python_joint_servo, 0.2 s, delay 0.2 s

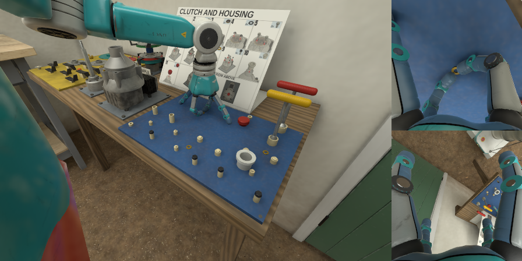R joints 121 70 -78 96 127 -109 -32, 382 -249 1301, 0 0 -100, 0 100 0, 126, tips 0 -73 123, 72 0 123, 0 72 123, -72 0 123. L joints 39 57 -49 88 -113 81 41, 462 384 807, 0 1 -100, 99 15 1, 7, tips 0 10 111, 91 0 113, 0 -11 111, -92 0 112. Torso joints 482. Base. Head 47 37. Camera 135 63 1089, 54 58 -61, 73 -68 0
right.servo_j([2.116, 1.225, -1.353, 1.671, 2.209, -1.904, -0.564])
right.gripper.move(0.126)
right.move_thumb(0.000, -0.073, 0.123)
right.move_index(0.072, 0.000, 0.123)
right.move_middle(0.000, 0.072, 0.123)
right.move_ring(-0.072, 0.000, 0.123)
left.servo_j([0.681, 0.999, -0.858, 1.533, -1.977, 1.406, 0.722])
left.gripper.move(0.007)
left.move_thumb(0.000, 0.010, 0.111)
left.move_index(0.091, 0.000, 0.113)
left.move_middle(0.000, -0.011, 0.111)
left.move_ring(-0.092, 0.000, 0.112)
torso.move(0.482)
base.move(0.000, 0.000, 0.000)
head.move(0.823, 0.653)

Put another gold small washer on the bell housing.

left.servo_j([0.694, 1.027, -0.842, 1.564, -1.943, 1.438, 0.718])
left.gripper.move(0.000)
left.move_thumb(0.000, 0.006, 0.109)
left.move_index(0.090, 0.000, 0.115)
left.move_middle(0.000, -0.005, 0.108)
left.move_ring(-0.086, 0.000, 0.117)
head.move(0.822, 0.652)
